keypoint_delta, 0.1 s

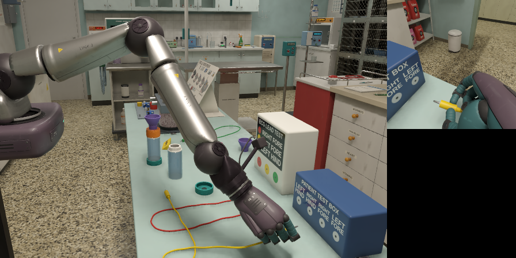R 203 439 599, 52 82 24, 41 1 -91, 1, tips 18 36 106, 19 58 108, 7 45 63, -10 43 56, -22 42 51. Base. Camera 486, 0 31 95, 100 0 0

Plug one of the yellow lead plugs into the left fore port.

R525511495507504469498504475t502514492i503486491m500499500r500500500l500500500 B500500500
